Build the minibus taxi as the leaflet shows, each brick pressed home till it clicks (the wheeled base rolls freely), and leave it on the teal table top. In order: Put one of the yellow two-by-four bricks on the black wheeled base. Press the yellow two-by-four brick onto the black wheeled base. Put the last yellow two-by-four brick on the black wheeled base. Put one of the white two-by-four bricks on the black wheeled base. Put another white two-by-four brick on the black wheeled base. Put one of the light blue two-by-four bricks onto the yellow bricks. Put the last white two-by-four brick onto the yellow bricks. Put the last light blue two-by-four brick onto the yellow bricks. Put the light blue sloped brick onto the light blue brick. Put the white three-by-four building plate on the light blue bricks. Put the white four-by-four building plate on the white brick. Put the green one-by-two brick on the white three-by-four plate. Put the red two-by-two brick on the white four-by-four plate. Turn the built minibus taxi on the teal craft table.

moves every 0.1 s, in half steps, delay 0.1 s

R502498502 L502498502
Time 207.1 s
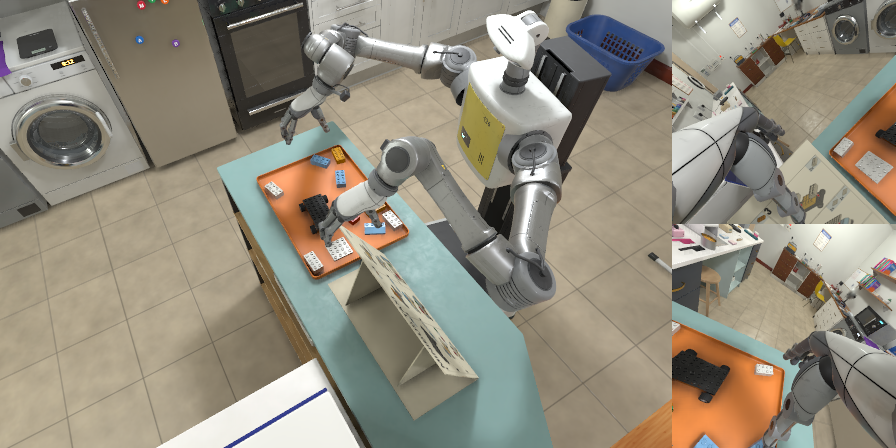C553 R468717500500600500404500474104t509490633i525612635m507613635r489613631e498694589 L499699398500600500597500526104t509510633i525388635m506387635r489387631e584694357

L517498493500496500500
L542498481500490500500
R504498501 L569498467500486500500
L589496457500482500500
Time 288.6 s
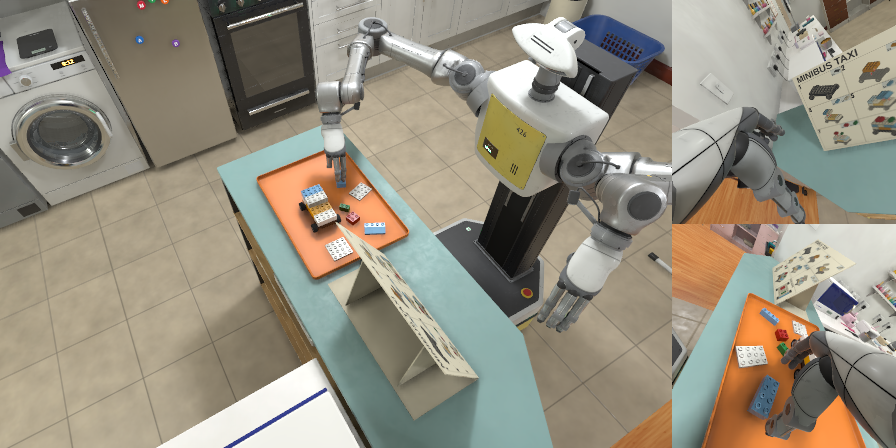C553 R491756502500600500507500400084t510501634i525601635m507601635r489543571e522703606 L601699351500600500561500579104t509510633i525388635m506387635r489387631e707654381

R502504501
hold
hold
R502514501t501503500i500498500m500497500
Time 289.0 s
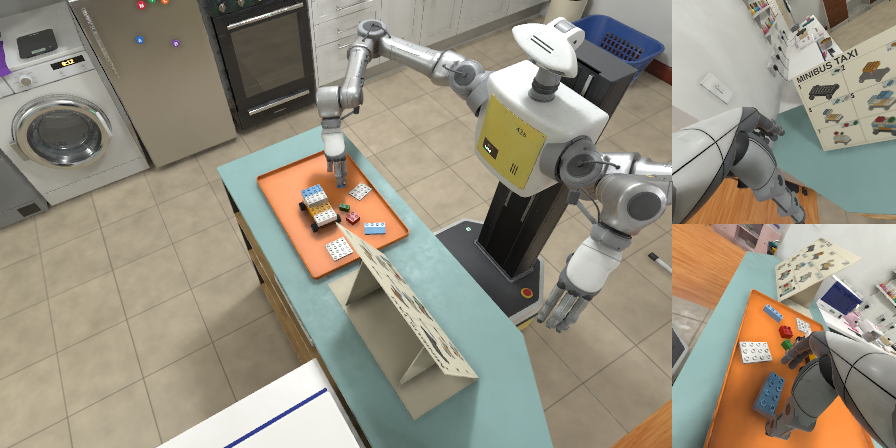C553 R491758502500600500508500400084t510501634i525601635m507601635r489543571e522703606 L601699351500600500561500579104t509510633i525388635m506387635r489387631e707654381

R502532501t501505500i500495500m500495500
R501536503t501505500m500495500
R501528503t501505500i500495500m500495500
R504514502t500504500i500499500m500498500
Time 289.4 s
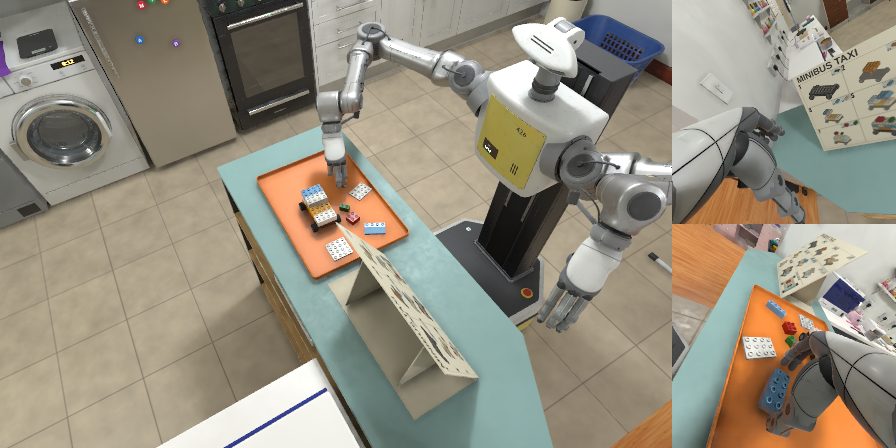C553 R491764502500600500508500400075t511506634i525596635m507596635r489543571e522706606 L601699351500600500561500579104t509510633i525388635m506387635r489387631e707654381

Rt501515500i500493500m499493499r500500498
Rt500501500i500498500m500498500r500500501
Rt500508500i500495500m500495500r500500499
Rt500505500m500497500r500500501
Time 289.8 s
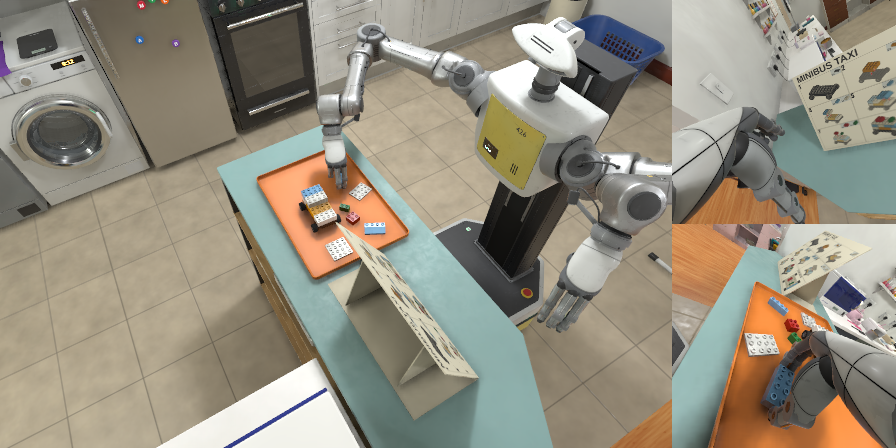C553 R491765502500600500507500400063t512512634i525592635m507592635r489543571e522707606 L601699351500600500561500579104t509510633i525388635m506387635r489387631e707654381

R500500500t502523497i500489500m500489499r500500498
Rt503537491i499481498m499482496r500500497
R502500501t504542488i498479497m499479495
Rt504543487i498477496m499477494r500500497
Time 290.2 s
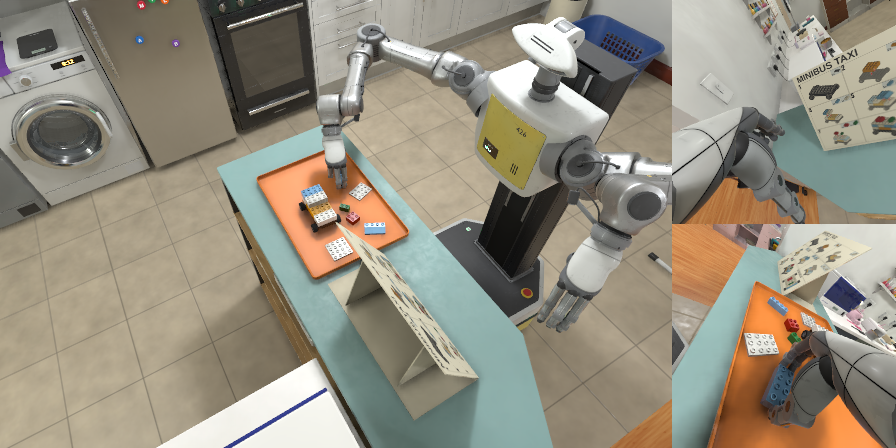C553 R491765502500600500507500400058t513516634i526590636m507590635r489543569e522707606 L601699351500600500561500579104t509510633i525388635m506387635r489387631e707654381

Rt504542487r500500497
R502494501t504542487r500500497
R502470501t504542487r500501497
R501440498500502500500t504542487r500501497
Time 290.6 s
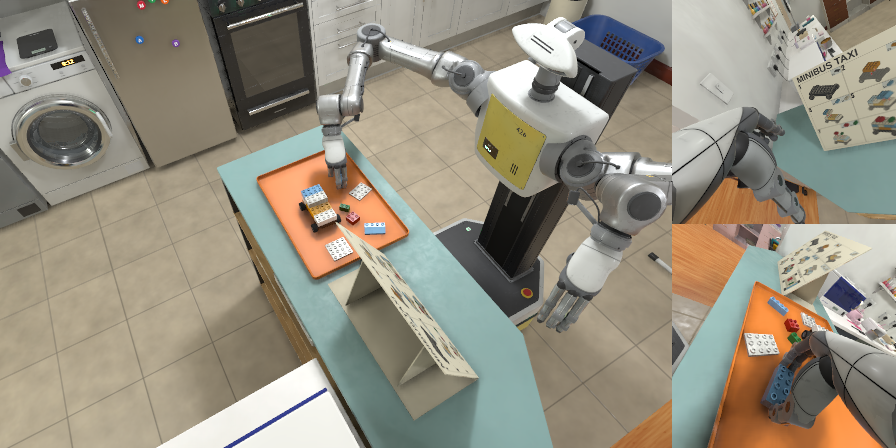C553 R491765502500600500508500400057t513516634i525589635m507589635r489543565e522706606 L601699351500600500561500579104t509510633i525388635m506387635r489387631e707654381

R497414486500514500500t504542487r500501497e496462494
R491406470500526500500t504542487e486466481
R483428452500540500500t504542487r500501498e475488470
R479456441500550500500t504543487e467504458 Le497500497
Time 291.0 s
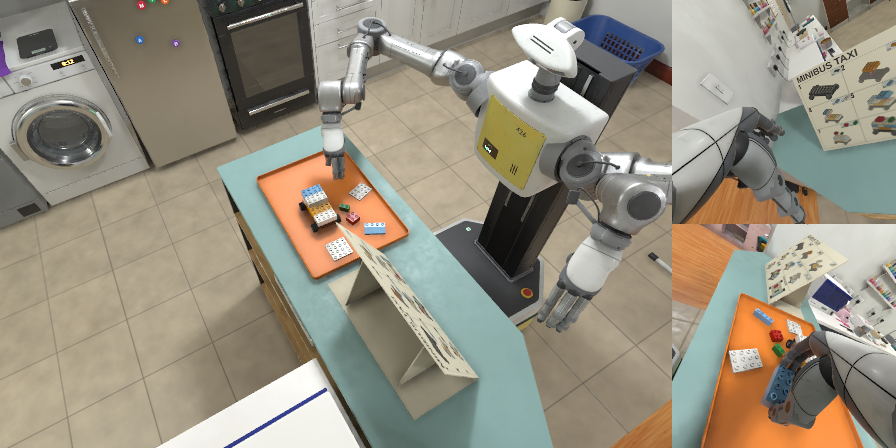C553 R489747497500600500494500400057t513516634i525589635m507589635r489545562e519700603 L601699351500600500561500579104t509510633i525388635m506387635r489387631e707654381

R478478437500554500500t503543487r500502499
R478490437500554500500t503542487
R479494435499554502500t503543487
R479496435498554504500t503543487
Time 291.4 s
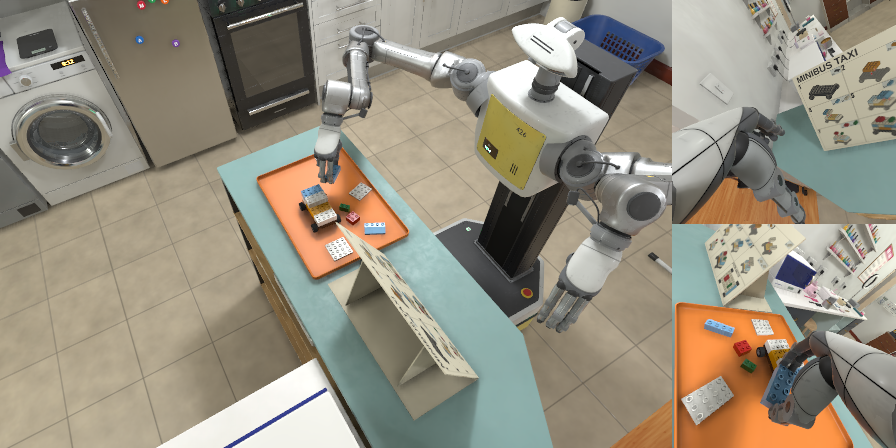C553 R484743484501600501455501411057t513516634i525589635m507589635r489547560e511704590 L601699351500600500561500579104t509510633i525388635m506387635r489387631e707654381

R479498435498554504500t503543487
R478498437499554502500t503543487
R478504437499552502500t503543487
R479512440501552503500t503543487
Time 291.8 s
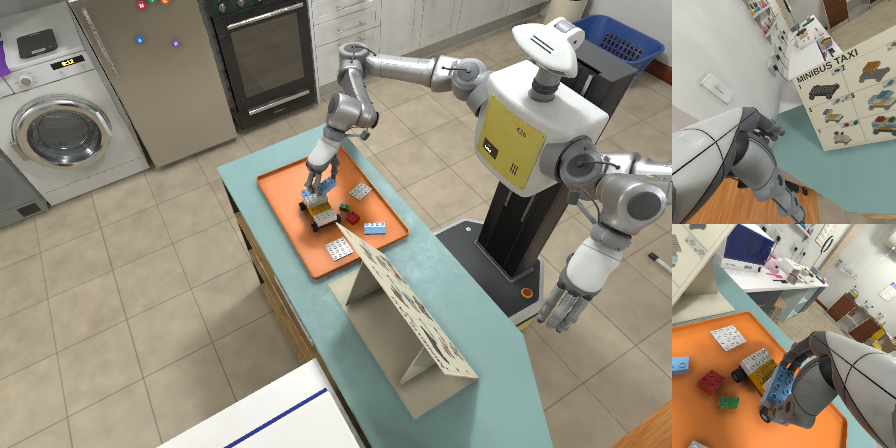C553 R479742470501600500424501435057t513516634i525589635m507589635r489547560e503709572 L601699351500600500561500579104t509510633i525388635m506387635r489387631e707654381

R485522453501540503500t503543487
R492528471501524503500t503543487
R497522490500510500500t503543487
R500508500500504500500t503543487
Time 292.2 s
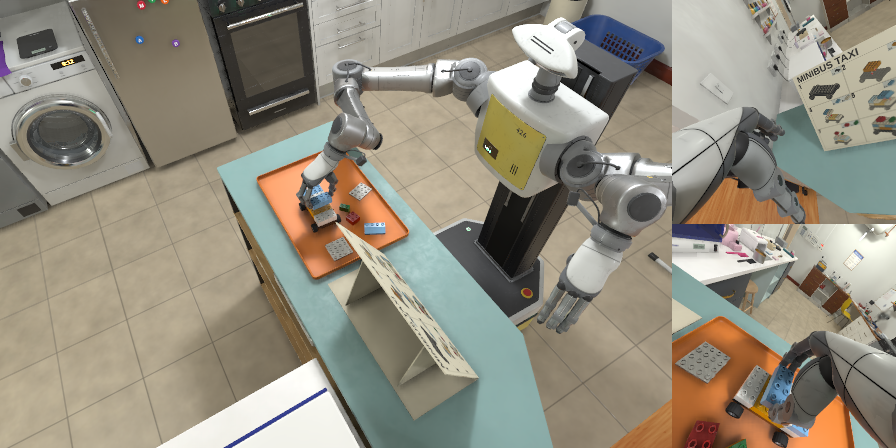C553 R476747460500600500410500456057t513516634i525589635m507589635r489547560e500713561 L601699350500600500561500579104t509510633i525388635m506387635r489387631e707654381

Rt503543487
Rt503543487
Rt503543487
Rt503543487
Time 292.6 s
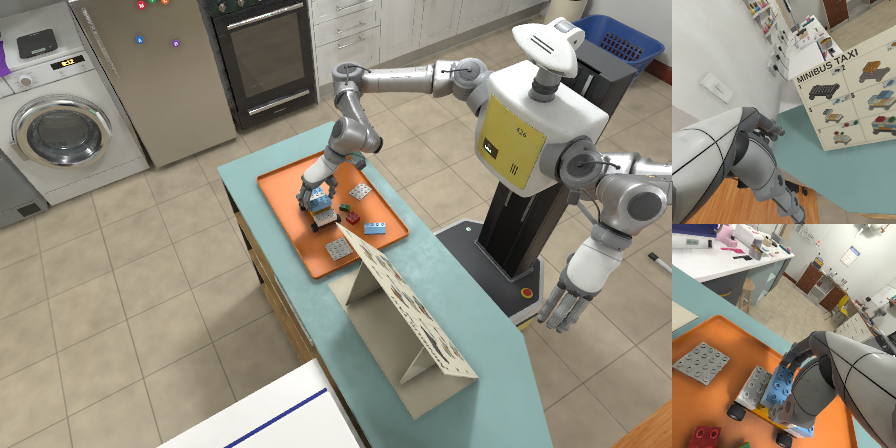C553 R476747460500600500410500457057t513516634i525589635m507589635r489547560e500713560 L601699350500600500561500579104t509510633i525388635m506387635r489387631e707654381

Rt503543487
Rt503543487
Rt503543487
Rt503543487
R500506504t503543487
R501512507t503543487
R501514507t502543487
R502512505t502543487
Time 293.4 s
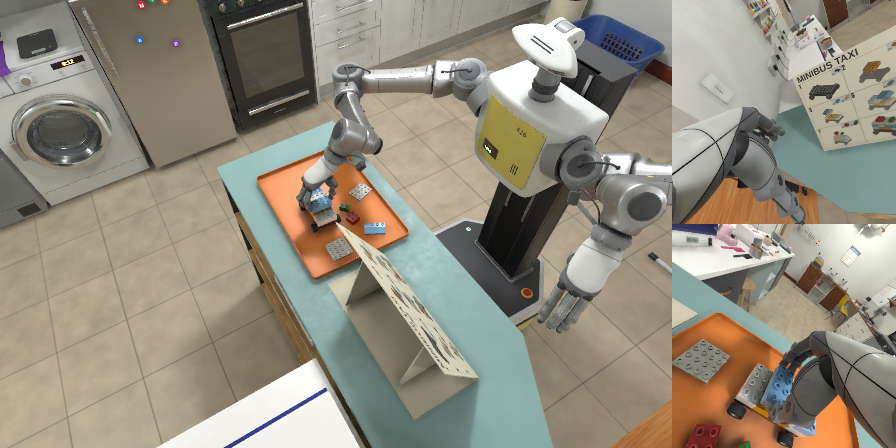C553 R476750461500600500410500457057t513516634i525589635m507589635r489547560e501714561 L601699350500600500561500579104t509510633i525388635m506387635r489387631e707654381

R500510504t502543487
R501506503t502543487
R499504502t502543487
R499506502t502543487
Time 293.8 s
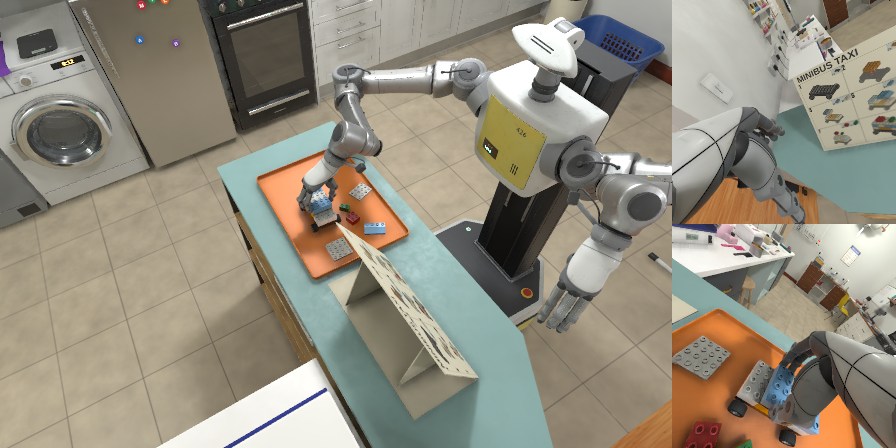C553 R476752461500600500410500457057t513516634i525589635m507589635r489547560e501716561 L601699350500600500561500579104t509510633i525388635m506387635r489387631e707654381

R499522502t502543487e501508498
R501540503t502543487m500478495e502514501
R501542503503500499500t504544487m499479495e503522499
Rt504544487e502518496
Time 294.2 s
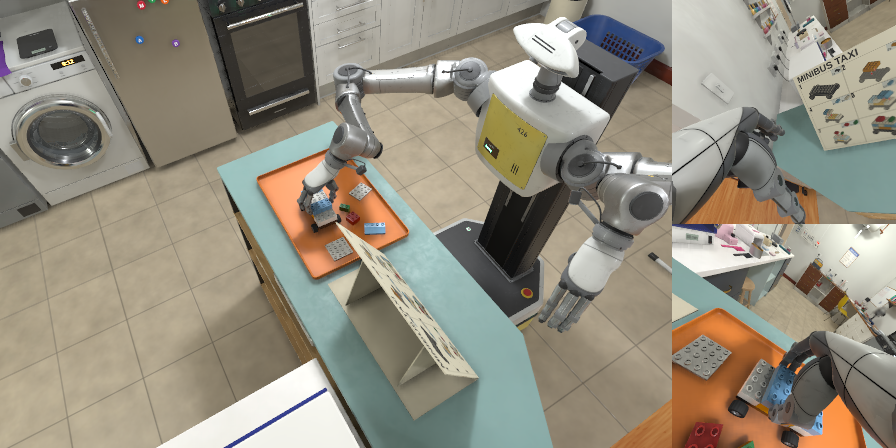C553 R476753461499600500410499457057t513515634i525589635m507589634r489547560e501716561 L602699351500600500561500579104t509510633i525388635m506387635r489387631e706654381

R500520504t504544487
R500502506t504544487
R500500506t504544487
Rt504544487
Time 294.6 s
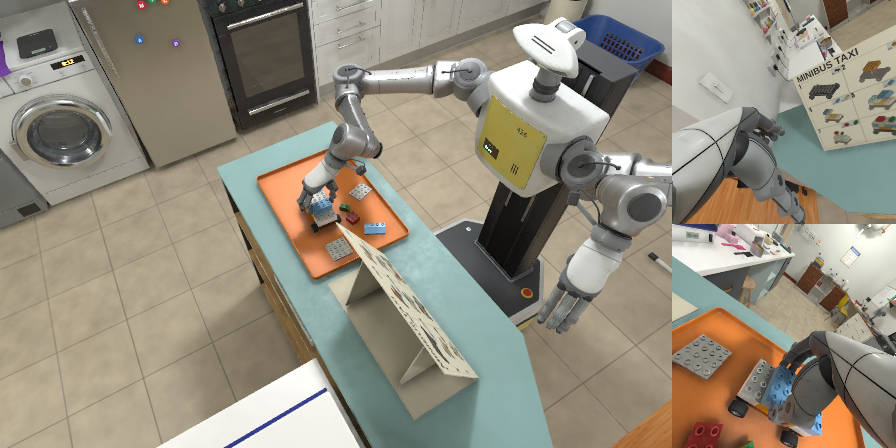C553 R476753461500600501410500457057t513515634i525588635m507588634r489547560e501716561 L601699350500600500561500579104t509510633i525388635m506387635r489387631e706655381

Rt504544487
Rt504544487
Rt503536491i499483498m500483497
R501500503t501514498i500493499m500493499
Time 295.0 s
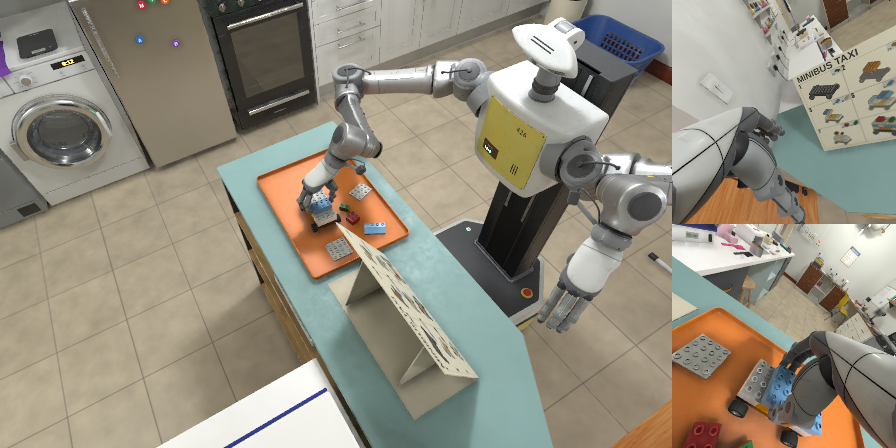C553 R476753461500600500410500457057t513515634i525588635m507589635r489547560e501716561 L601699350500600500561500579104t509510633i525388635m506387635r489387631e707654381

Rt500499500i500501500m499500500
Rm499500500
R503498503i500501500m500501500
Rt500501500
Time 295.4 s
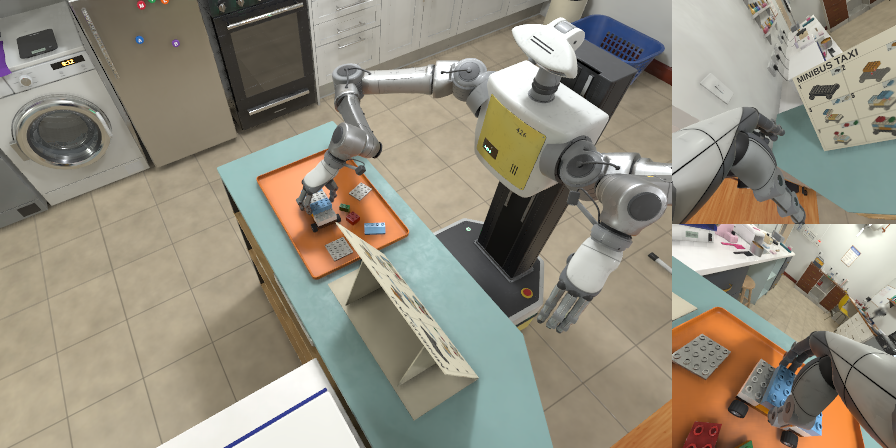C553 R476753461500600501410500457062t512513634i525590635m506590635r489547560e501716561 L601699350500600500561500579104t509510633i525388635m506387635r489387631e707654381

R502496501t500498500i500502500m500502500
R502492501t499494499i500506500m500506500r500499503
R502486501t498490499i500510500m500510500r500498506
R506468500500502500500t498490499i500510500m500511500r500497507
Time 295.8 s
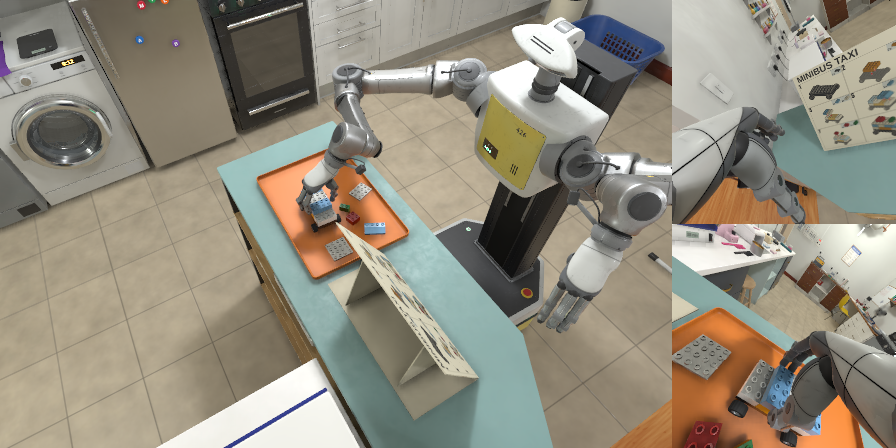C553 R476752461500600501410501457074t512507633i526597635m506597635r489546563e501715561 L601699350500600500561500579104t509510633i525388635m506387635r489387631e707654381

R516452498500504500500t499493500i500507500m500508500r500498507
R549460486500514500500t500497500i500503500m500503500
R584484474500526500500i500500501m500500501r500500503
R602496466500532500500t500501500i500498500m500498500e490484425
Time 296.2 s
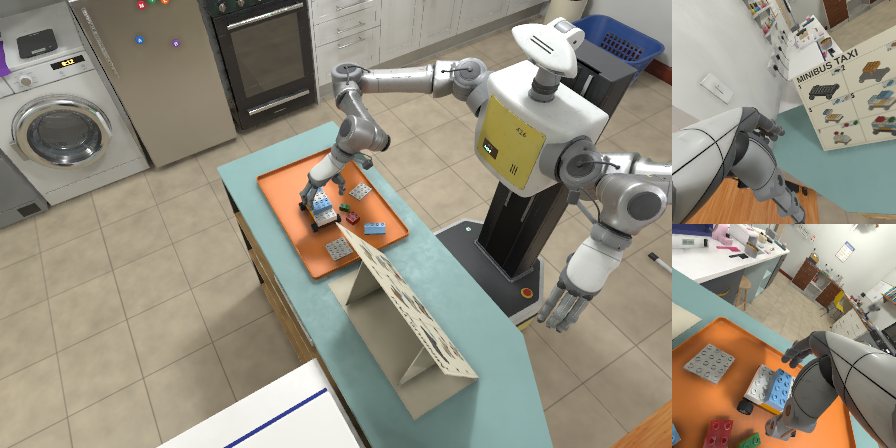C553 R486745458500600500406500467087t510501633i526604635m506604635r489544570e499712554 L601699351500600500561500579104t509510633i525388635m506387635r489387631e707654381

R606500464500532500500i500497500m500497500e491452416
R608500464500532500500e496432405 Le497500497
R605506465502532501500e503424398
R587530473503528499500e509432409
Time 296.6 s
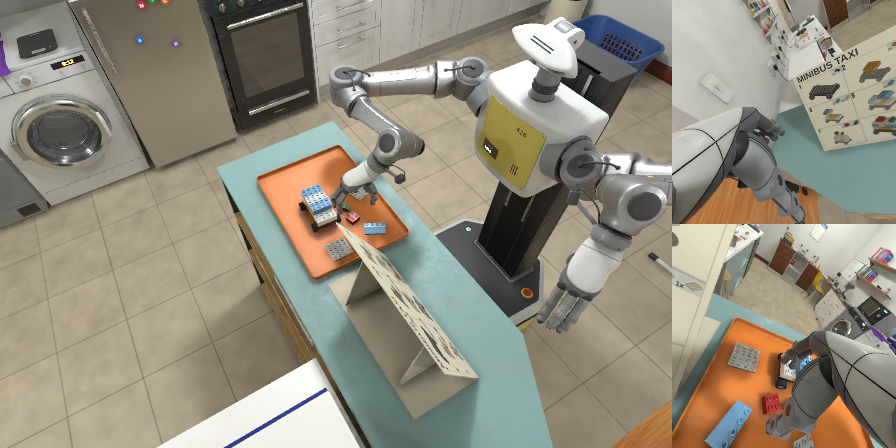C553 R509746450499600500401499490083t511502633i526601635m506601635r489544571e499700535 L601699350500600500561500579104t509510633i525388635m506387635r489387631e707654381

R561554482501520498500e510452433
R534558492501510498500e509468458
R511546500e507476479
R502526505e503488493
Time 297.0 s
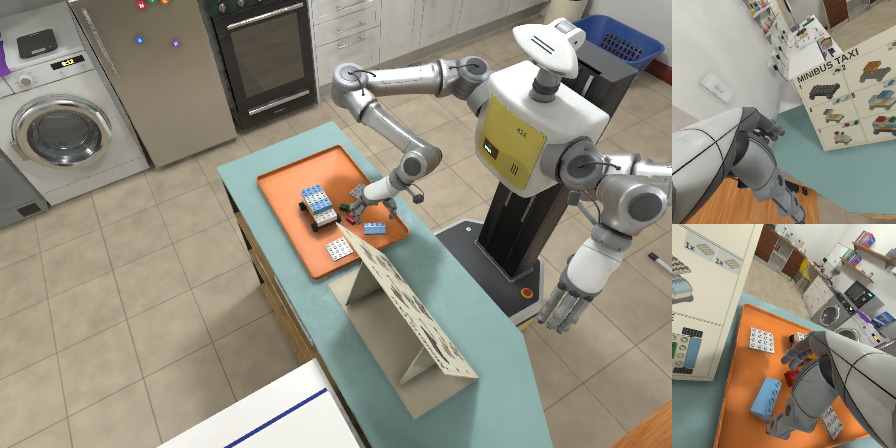C553 R517757448500600500400500499083t511502633i526601635m506601635r489544571e501692525 L601699350500600500561500579104t509510633i525388635m506387635r489387631e707654381

R500508504
hold
hold
R502516501t501503500i500498500m500498500
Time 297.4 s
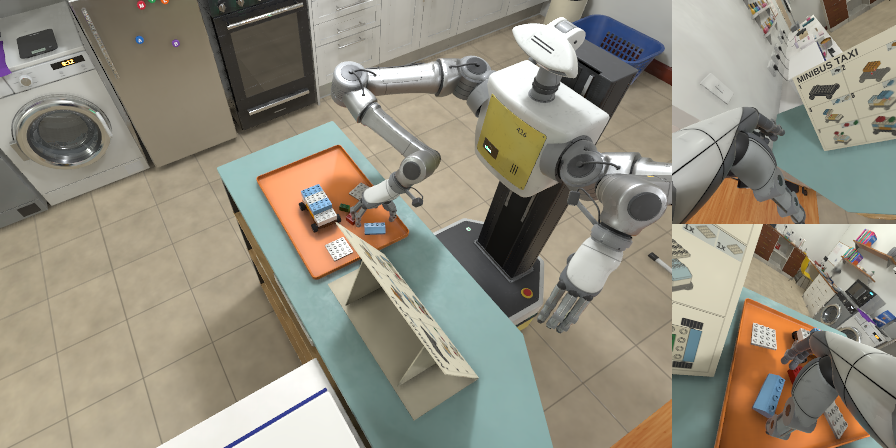C553 R517758448500600500400500499083t511502633i526601635m506601635r489544571e501691525 L601699350500600500561500579104t509510633i525388635m506387635r489387631e707654381

R502536501t501507500i500495500m500495500
R501540503i500494500m500495500
R498532504i500494500m500495500
R501516503t500504501i500498500m500498500
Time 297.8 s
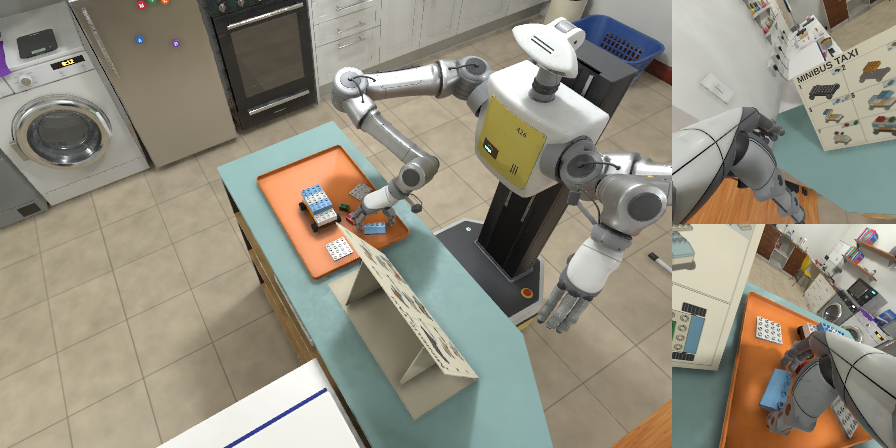C553 R517766448500600501400500499071t512508633i526594635m506596635r489544571e500697524 L601699350500600500561500579104t509510633i525388635m506387635r489387631e707654381

Rt501510500i500496500m500496500r500500499
R501500503t500500501i500499500m500498500r500500501
hold
Rt499495500r500500501
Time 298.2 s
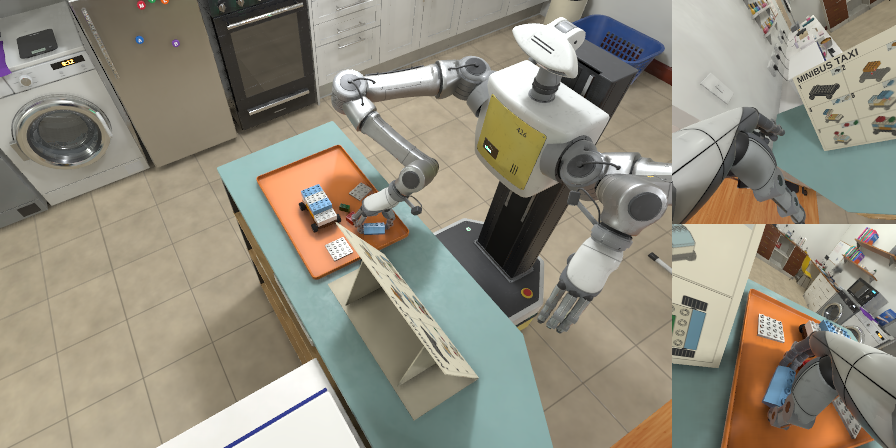C553 R517766448500600500400500499067t512510634i526592635m506593635r489544572e500698524 L601699350500600500561500579104t509510633i525388635m506387635r489387631e707654381

hold
Rt500502499i500496500m500497500
Rt501504500i500495500m500495500
R501500503t501505500i500495500
Rt501505500i500495500m500495500
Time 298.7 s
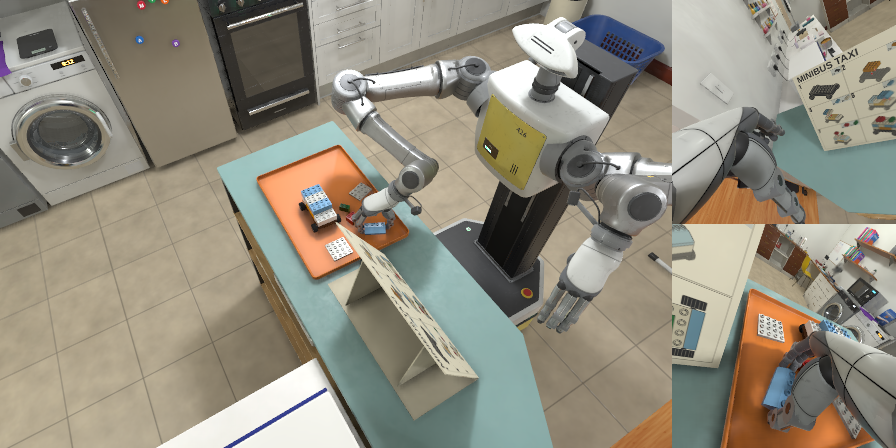C553 R517767448500600500400500499061t512511634i526588635m506589635r489544572e500698524 L601699350500600500561500579104t509510633i525388635m506387635r489387631e707654381

Rt500507500i500497500m500497500r500500499
Rt502524497i499489499m500490498r500500497
R494486504499498502500t503539491i498481497m500482495
R482462506499494502500t504543488i498478496m500480494r500500497
R459442509498486499500t504543488i498476496m500477494r500500497e499454545
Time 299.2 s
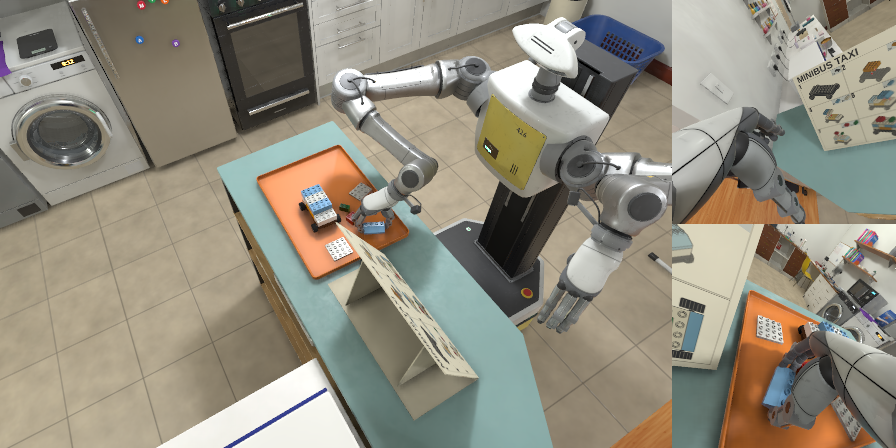C553 R515763448499600500400499497057t513514634i526588635m507588635r489544569e500695526 L601699350500600500561500579104t509510633i525388635m506387635r489387631e707654381

R432438513499476497500t504543488r500500497
R409440517500470500500t504543488m499477494r500500497
R399446519499466502500t504543488r500501497
R399454519498466499500t504544487r500501497
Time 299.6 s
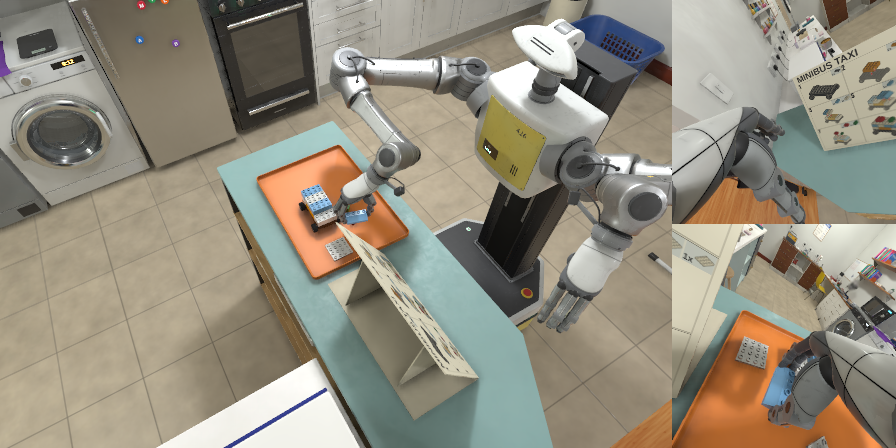C553 R497751451500600501403500477057t513514634i526587635m507587635r489544565e500687543 L601699351500600500561500579104t509510633i525388635m506387635r489387631e707655381

R402462518498466499500t504544487m499478494r500501497e506484570
R420480515497474501500t504544487r500501497e505492552
R450504512497482501500t504544487
R475516507t504543487r500501499
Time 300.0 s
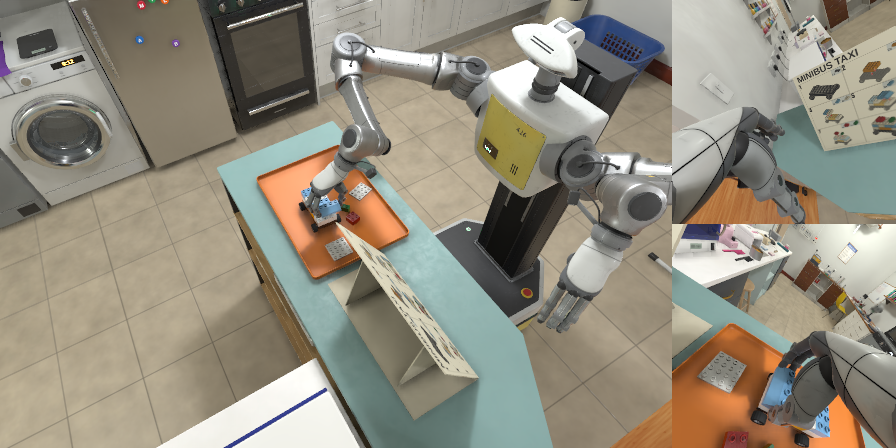C553 R481747453501600501409501458057t513514634i526587635m507588635r489545561e501685554 L601699350500600500561500579104t509510633i525388635m506387635r489387631e707654381

R490510504499498502500t504543487
Rt504543487
Rt504543488
Rt504543488
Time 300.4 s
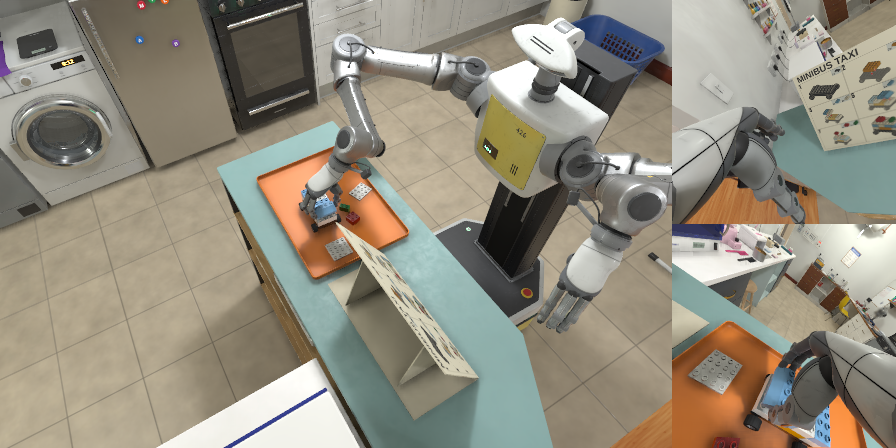C553 R479749453500600500410500457057t513514634i526587635m507588635r489546561e501687554 L601699350500600500561500579104t509510633i525388635m506387635r489387631e707654381

Rt504544488
Rt504544487
Rt504544487
Rt504544487
Rt504544487
R501502503t504544487
R502508505500502500500t504544487
R501514507501502498500t504544487
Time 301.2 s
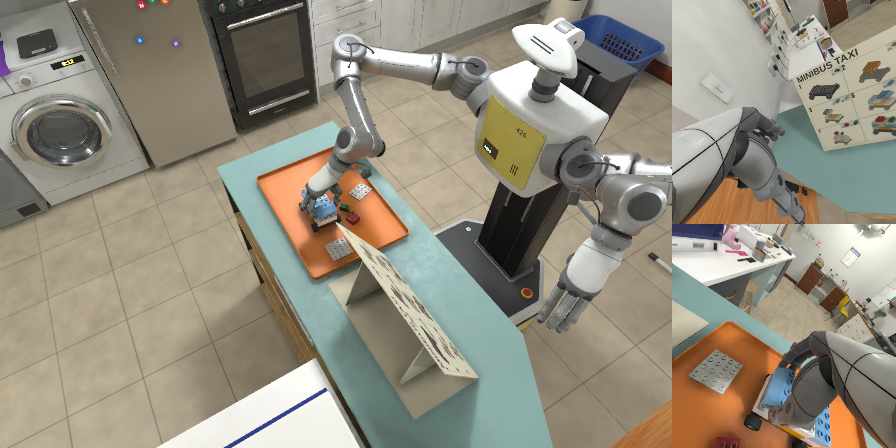C553 R479749454500600500410500457057t513514634i526587635m507588635r489546561e500687554 L601699350500600500561500579104t509510633i525388635m506387635r489387631e707654381

R500514504t504544487
R498512504t504544487
R500508504t504544487
R501506503t504544487
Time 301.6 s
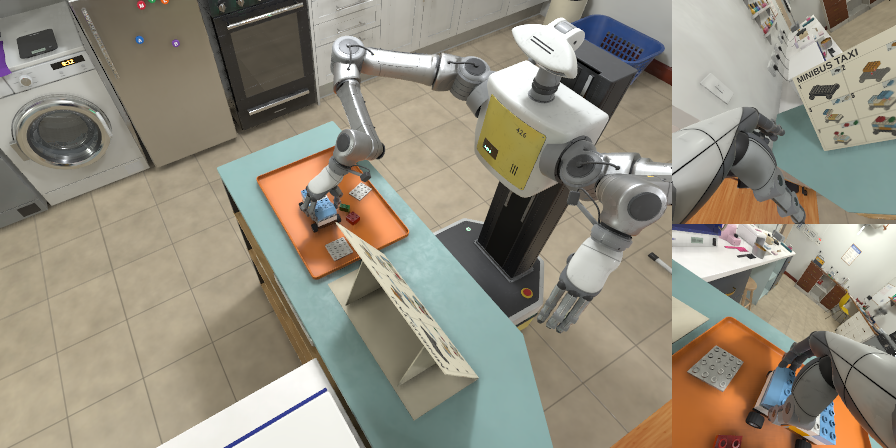C553 R479752454501600501409501458057t513514634i526587635m507588635r489546561e500689554 L601699350500600500561500579104t509510633i525388635m506387635r489387631e707654381

R499504502t504544487
R499504502498500499500t504543487
R501508503494500498500t504544488
R500520504491500496500t504544488
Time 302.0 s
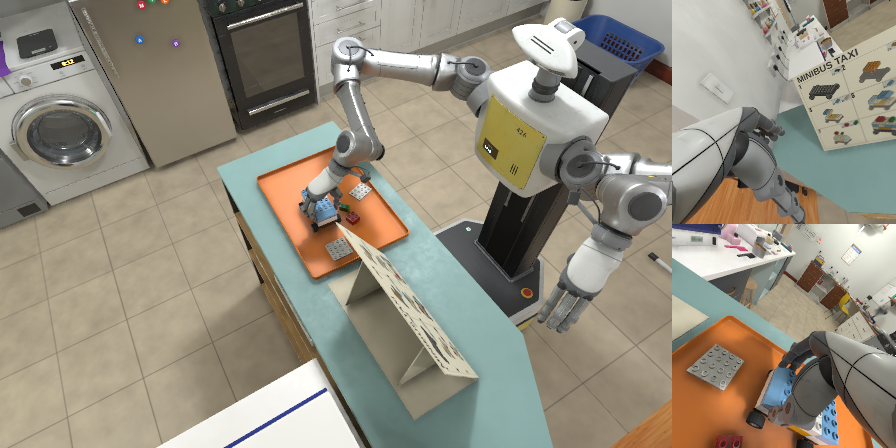C553 R479753454501600500409501458057t513514634i526587635m507587635r489546561e500690555 L601699350500600500561500579104t509510633i525388635m506387635r489387631e707654381

R500534506492500494500t504544488
R500542506493502495500t504544488
Rt504544488
R498528506t504544488
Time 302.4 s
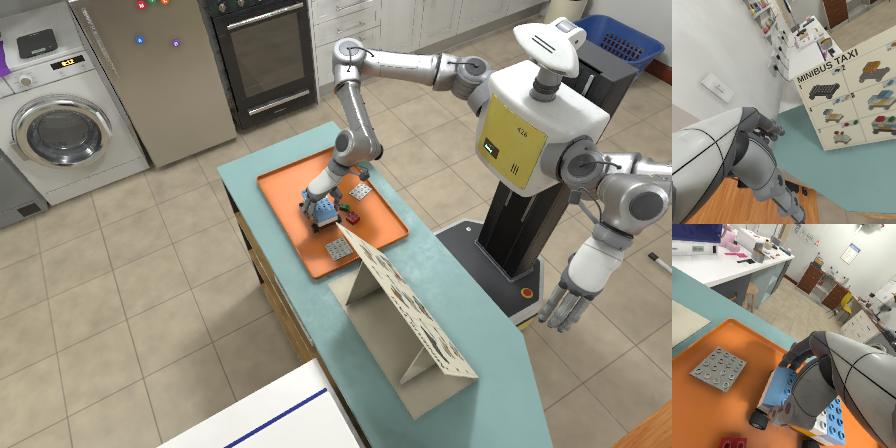C553 R480754454503600493409500458057t513514634i526587635m507587634r489546561e500693557 L602699351500600500561500579104t509510633i525388635m506387635r489387631e706654381

R498510506t504544488m499479495
R500500506t504544488
Rt504544488
Rt504545487i498478496
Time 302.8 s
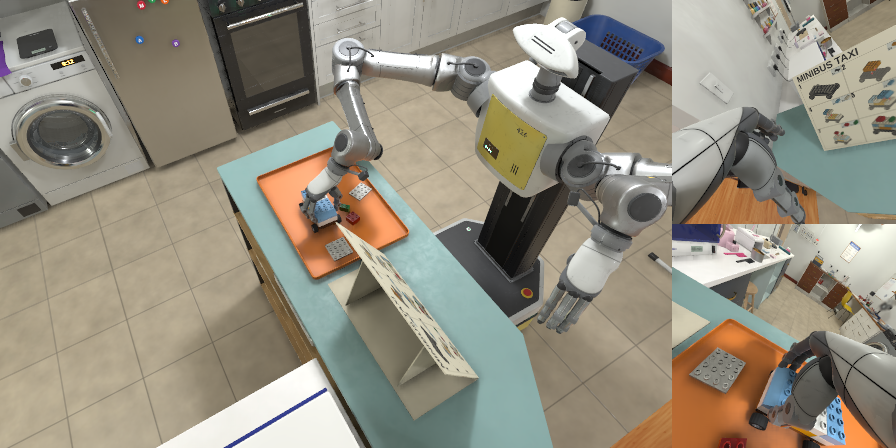C553 R479754454504600494409501458057t512513634i526586635m507587634r489546561e500692558 L601699350500600500561500579104t509510633i525388635m506387635r489387631e706655381

Rt504545487
Rt504545488
R501500503t502526496i499487499m500488498
Rt500502500i500499500m500499500
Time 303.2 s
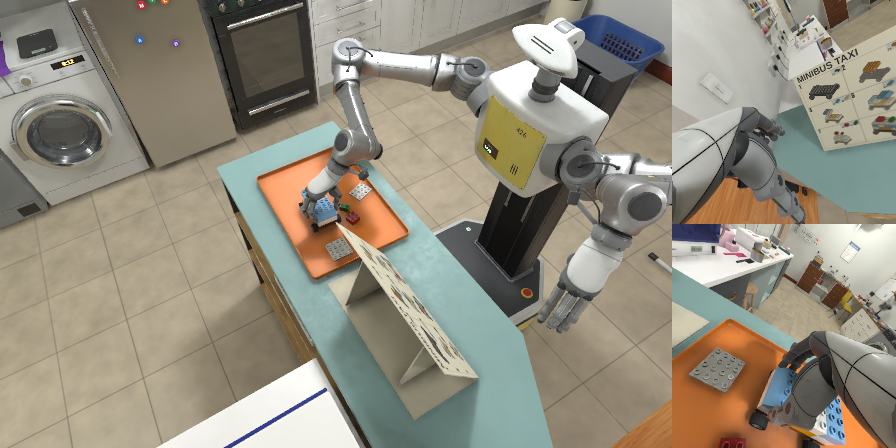C553 R479754454503600494409501458057t512513634i526586635m507587634r489546561e500692558 L601699350500600500561500579104t509510633i525388635m506387635r489387631e707654381

Rt500499500i500501500m500501500
R500498504
Rt500500499i500501500
Rm500501500
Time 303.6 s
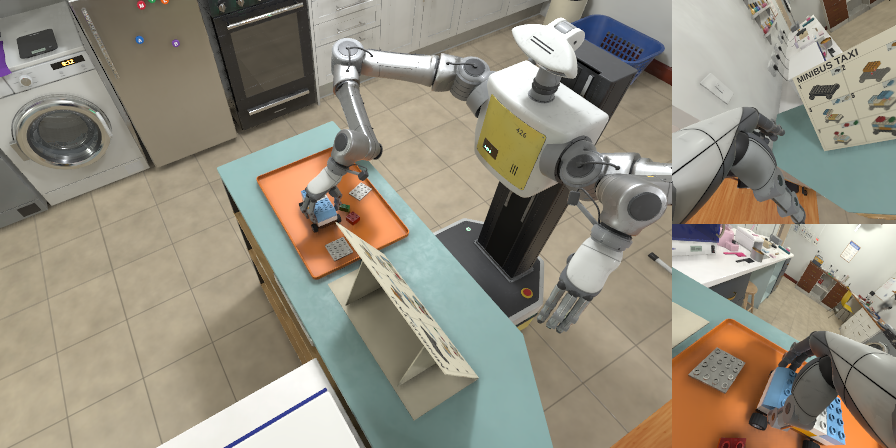C553 R479754454504600494409501459062t512511634i526588636m507589635r489546561e500692558 L601699350500600500561500579104t509510633i525388635m506387635r489387631e707654381

R502494501t499497500i500504500m500504500
R502490501t499493500i500507500m500509500r500498505e501488498
R502476501t499492500i500510500m500511500r500499506
R501452503t499496500i499506500m500507501r500499506
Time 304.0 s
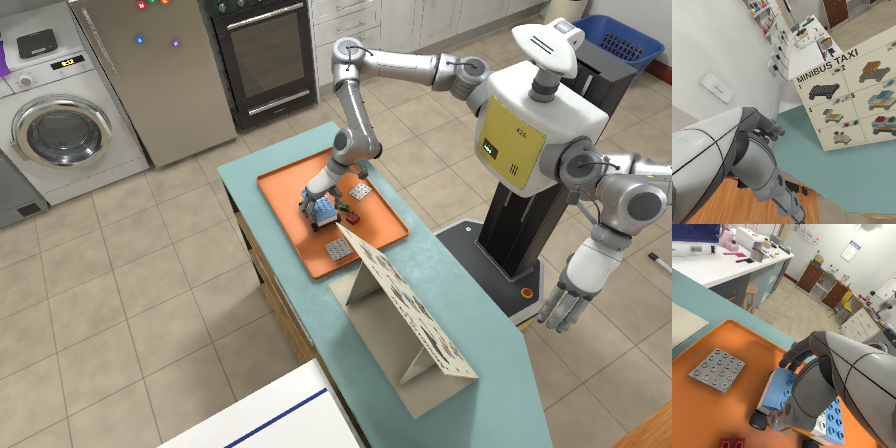C553 R479753454504600494409501459073t511506633i526594636m507595635r489545563e501689558 L601699350500600500561500579104t509510633i525388635m506387635r489387631e707654381

R503446503i499502500m500501501r500499506
R503466503t500501501i500499500
Ri500499500m500497500
Rt500501500r500500501
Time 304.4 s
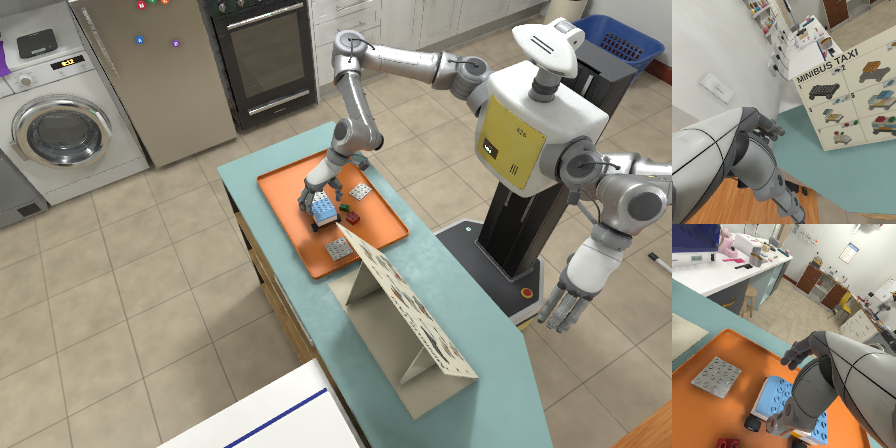C553 R480745454504600494409501459079t511504634i526598636m507599636r489543570e501686558 L601699350500600500561500579104t509510633i525388635m506387635r489387631e707654381

hold
hold
Rt500497500i498504500m499489498
Rt499492500i495509500m498467483
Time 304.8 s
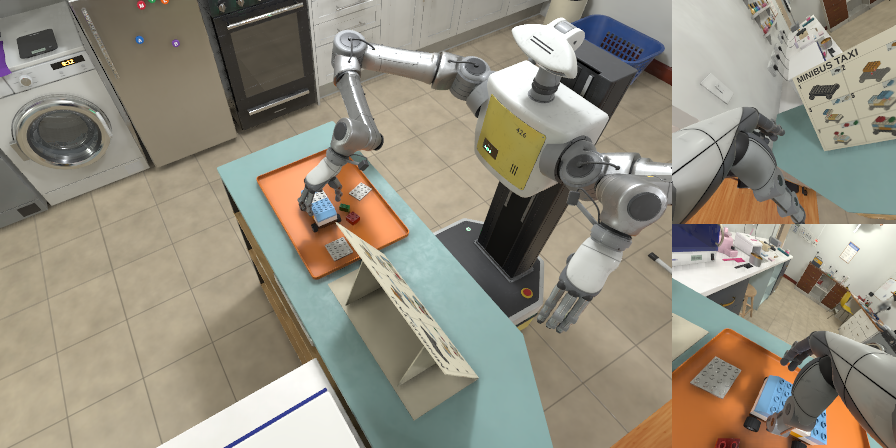C553 R479745454504600494409501459077t511504634i525597636m507597635r489544571e501686558 L601699350500600500561500579104t509510633i525388635m506387635r489387631e707654381

Rt498488500i493512500m499453458
Rt498489499i493510498m501466452
Ri496505499m501485465
Rm501497485
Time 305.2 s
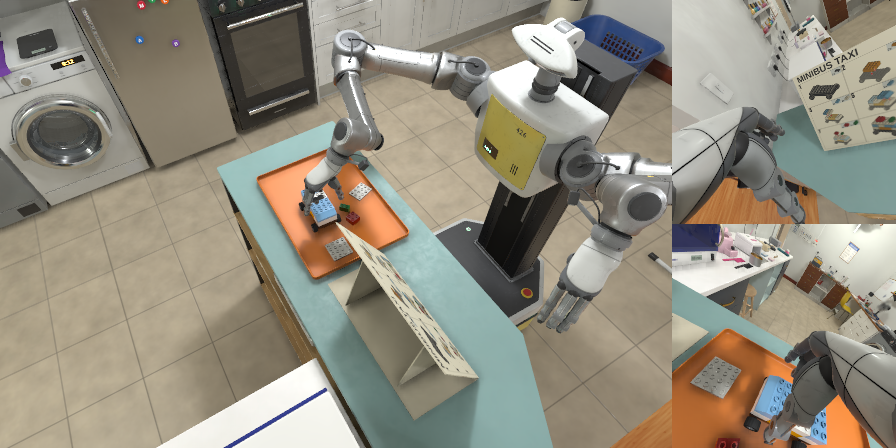C553 R479745454504600494409501459072t509491633i517611634m506548589r489544571e501686558 L601699350500600500561500579104t509510633i525388635m506387635r489387631e707654381

hold
hold
R510488513499480502500t501506501i500497501
R520478525499458502500t501509501i499494501
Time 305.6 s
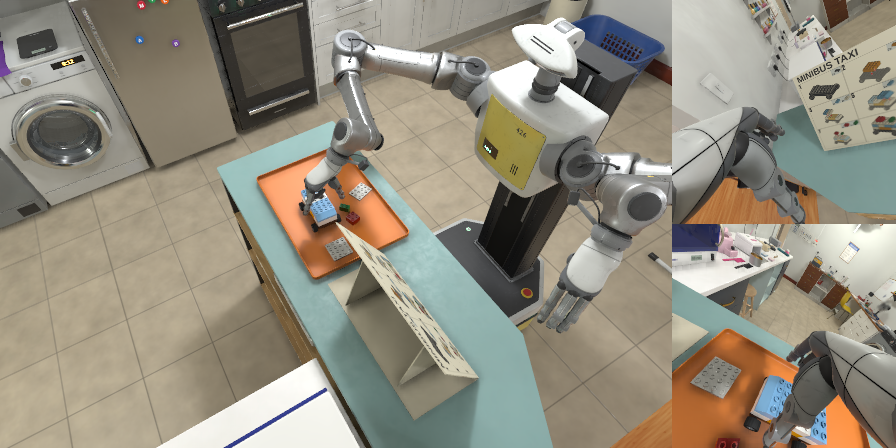C553 R480745454504600494410501457073t509490633i517612634m507547581r489544571e502685560 L601699350500600500561500579104t509510633i525388635m506387635r489387631e707654381

R527478535498448504500t502511501i500491501
R529486536498446504500t502510500i500490500e520488562
R529494536499444502500t502510498i500490500e521486559
R529496536499444502500t502510495i500490497e522488552
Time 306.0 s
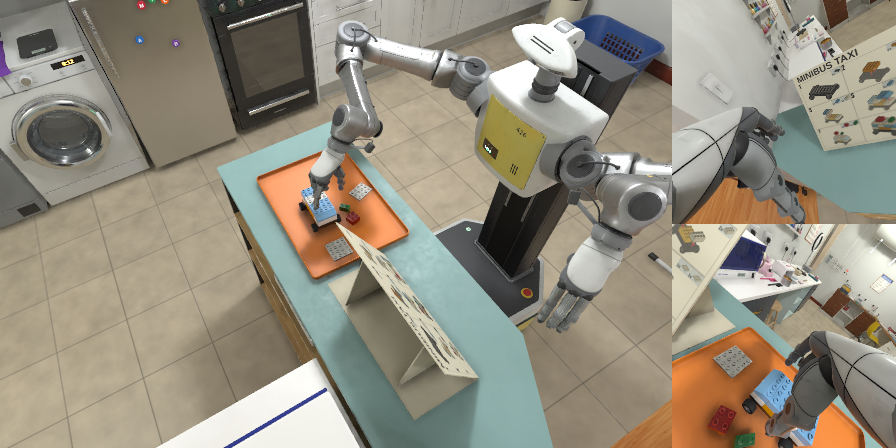C553 R485741461503600495432498426053t511504634i517600636m507547581r489544571e506683573 L601699351500600500561500579104t509510633i525388635m506387635r489387631e707654381

R529498536497444501500t503510492i500490494e521490548
R529498536497444501500t503509490i500490491e521488543
R531498534499444502500t502509493i500491491e519486534
R529498534499444502500t501508496i500491494e514488523
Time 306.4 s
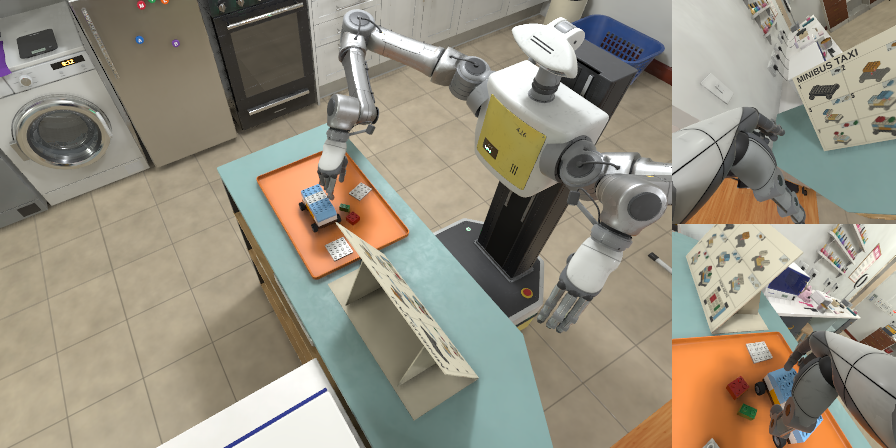C553 R491741468503600496468497405033t514517624i517585628m507547581r489544571e510680583 L601699351500600500561500579104t509510633i525388635m506387635r489387631e707654381

R529498534499444502500t499500502i500498500m500500499e512490518
R529498536499444502500t500509500i501491499m500500497r500500498e508496512
R531498534502444501500t499496501i500497499m500500499r500500501e501510507
R529498534502444501500t500499498i500500498m500500501r500500501e498512504
